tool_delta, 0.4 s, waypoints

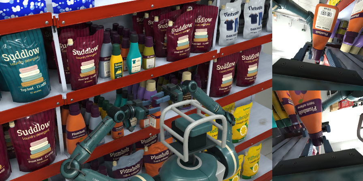R 95 850 1504, -83 6 -55, 55 0 -83, 31. L 83 879 1494, 81 13 58, -58 0 81, 64. Base. Camera 2121, 0 47 88, 100 0 0

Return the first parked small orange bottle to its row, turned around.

R510474427527500501469 L516509472473501496500 B500500500
